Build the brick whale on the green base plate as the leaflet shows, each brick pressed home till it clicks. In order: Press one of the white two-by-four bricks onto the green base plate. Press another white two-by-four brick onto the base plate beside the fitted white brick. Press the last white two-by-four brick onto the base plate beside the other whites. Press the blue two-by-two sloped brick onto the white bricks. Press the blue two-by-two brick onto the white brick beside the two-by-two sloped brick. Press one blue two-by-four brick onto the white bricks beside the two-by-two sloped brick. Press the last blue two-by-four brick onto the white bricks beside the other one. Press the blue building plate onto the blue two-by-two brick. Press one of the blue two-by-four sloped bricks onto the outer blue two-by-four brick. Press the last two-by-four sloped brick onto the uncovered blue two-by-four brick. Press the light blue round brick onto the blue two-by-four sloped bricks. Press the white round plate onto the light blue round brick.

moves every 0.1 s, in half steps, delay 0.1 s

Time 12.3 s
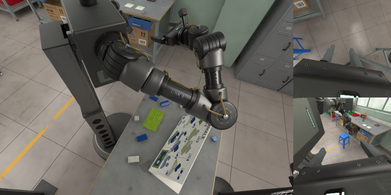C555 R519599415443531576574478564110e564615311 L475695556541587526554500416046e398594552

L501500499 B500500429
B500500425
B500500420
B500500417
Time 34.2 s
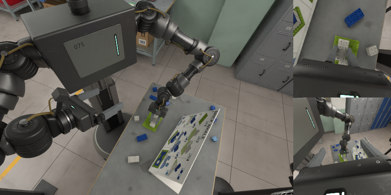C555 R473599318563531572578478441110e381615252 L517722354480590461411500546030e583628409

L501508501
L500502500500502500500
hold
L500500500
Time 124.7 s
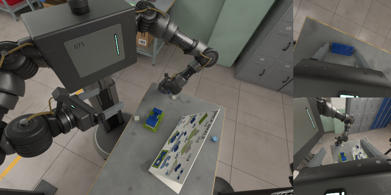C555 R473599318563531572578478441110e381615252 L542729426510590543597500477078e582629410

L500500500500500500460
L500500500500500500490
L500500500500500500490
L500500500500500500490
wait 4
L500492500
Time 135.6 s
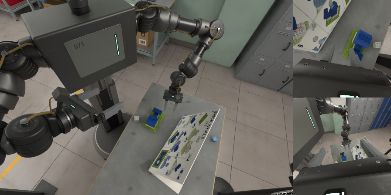C555 R473599318563531572578478441110e381615252 L543702366489589455403500523046e588609440

L614480528497484500500e489454567
L615482524496486502500e489458558
L614486523496490502500
L615488516496494499500
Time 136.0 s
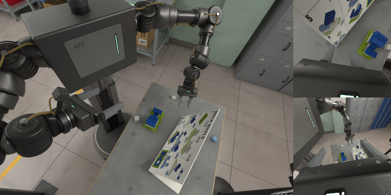C555 R473599318563531572578478441110e381615252 L566698372494588452401500512046e586600454

L615492510496498499500
L614496496497504500500
L610504480496510502500
L599512451494514500500
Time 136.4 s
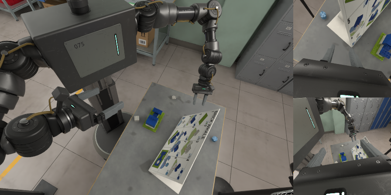C555 R473599318563531571578478441110e381615252 L590697375495586450401500510046e585597457

L585520431494518500500
L563524411494522500500
L546528400496522499500
L530532396497518500500e510534374
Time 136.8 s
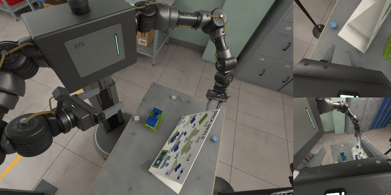C555 R473599318563531571578478441110e381615252 L607700362487584447403499523046e590601441

L520536398497516500500
L512544406497514500500
L505556419497512500500
L503562436499508499500
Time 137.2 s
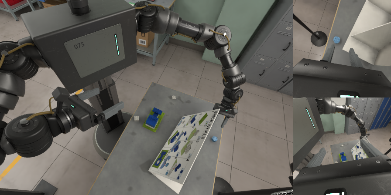C555 R473599318563531571578478441110e381615252 L612707342480583447406499535046e590609416

L502560452499504499500
L501546467499502499500
L501530482500502500500
L501514493
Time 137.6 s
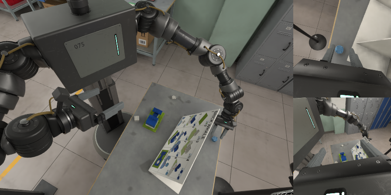C555 R473599318563531571578478441110e381615252 L613719331477582447408499539046e583622398

hold
hold
hold
L504510498
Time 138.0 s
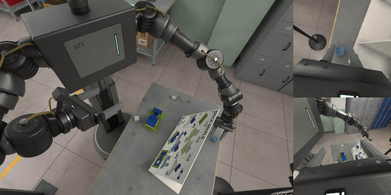C555 R473599318563531572578478441110e381615252 L613721330477582448408499540046e581624395

L506522497499498499500
L503530497
L503528500
L500520500
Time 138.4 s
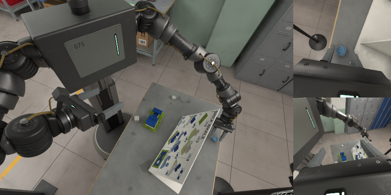C555 R473599318563531572578478441110e381615252 L613724329478582447408500539046e578628392

L499512501
hold
hold
hold
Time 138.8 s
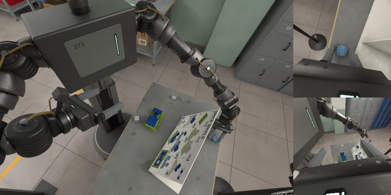C555 R473599318563531572578478441110e381615252 L613727330478582447408500539046e575633389

L501500499500500500460
L501500499500500500460
L500500500500500500460
L500498500500500500460
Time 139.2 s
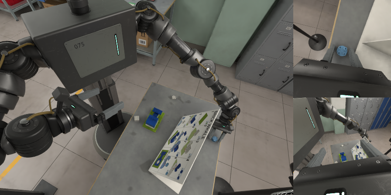C555 R473599318563531572578478441110e381615252 L614727329478582447408500539037e574633389

L500498500500500500469
L500500500
hold
hold
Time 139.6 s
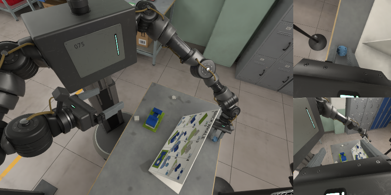C555 R473599318563531572578478441110e381615252 L614727329478582447408500539030e574633389

hold
L500492500
L500480503
L503460508
L502442516
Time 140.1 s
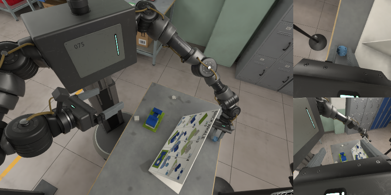C555 R473599318563531572578478441110e381615252 L614726329478582447408500539030e577630391

L502422530500498500500
L502414544500496500500
L501416562499494501500
L499428576500492503500
